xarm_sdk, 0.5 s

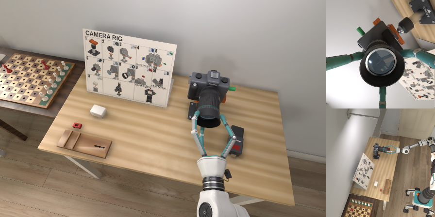R 726 -396 210, 99 14 -5, -15 92 -36, 84, tips 0 -45 199, 45 25 199, -39 28 199. Base. Camera 392 -295 767, 52 9 -85, 21 -98 2
arm.set_servo_cartesian([726.5, -396.2, 209.6, -98.0, 68.8, -89.4])
arm.set_gripper_position(406)
arm.move_thumb(0.0, -44.5, 198.7)
arm.move_index(45.0, 25.4, 199.1)
arm.move_middle(-39.1, 28.4, 198.8)
base.move(0.0, 0.0, 0.0)

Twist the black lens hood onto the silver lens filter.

arm.set_servo_cartesian([695.4, -401.6, 210.9, -97.9, 68.8, -89.3])
arm.set_gripper_position(493)
arm.move_thumb(0.0, -56.5, 198.7)
arm.move_index(50.7, 28.4, 199.1)
arm.move_middle(-48.7, 30.0, 198.9)
base.move(0.0, 0.1, 0.0)
